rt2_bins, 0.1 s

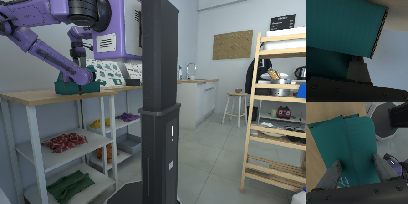R 462 9 1015, -8 1 -100, -99 14 8, 77. L 471 109 963, 100 -9 -2, 9 100 -5, 2. Base. Camera -438 606 975, 51 -84 -17, -85 -52 0

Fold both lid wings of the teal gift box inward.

0 129 128 127 128 128 128 61 128 128 128 129 128 128 207 128 128 128
